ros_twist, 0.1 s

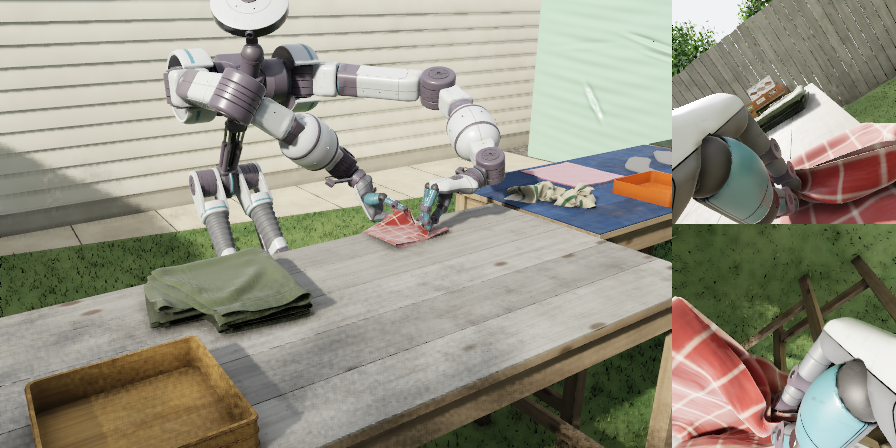R 661 222 821, 94 33 -6, -17 30 -94, 0, tips 17 40 151, 29 54 152, 6 56 152. L 806 200 839, 2 -51 -86, -3 86 -51, 0, tips 21 -48 154, 32 -64 155, 6 -62 153. Base. Camera 2004 -803 1383, -81 48 -33, 52 86 -2

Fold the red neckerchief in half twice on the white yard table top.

right_twist: {linear: {x: -0.012, y: -0.016, z: 0.000}, angular: {x: 0.01, y: -0.04, z: 0.04}}
right_gripper: {position: 0.000}
right_thumb: {thumb_x: 0.000, thumb_y: 0.000, thumb_z: 0.000}
right_index: {index_x: 0.000, index_y: 0.000, index_z: 0.000}
right_middle: {middle_x: 0.000, middle_y: 0.000, middle_z: 0.000}
left_twist: {linear: {x: -0.004, y: -0.020, z: 0.000}, angular: {x: 0.00, y: 0.00, z: 0.00}}
left_gripper: {position: 0.000}
left_thumb: {thumb_x: 0.000, thumb_y: 0.000, thumb_z: 0.000}
left_index: {index_x: 0.000, index_y: 0.000, index_z: 0.000}
left_middle: {middle_x: 0.000, middle_y: 0.000, middle_z: 0.000}
cmd_vel: {linear: {x: 0.000, y: 0.000}, angular: {z: 0.00}}
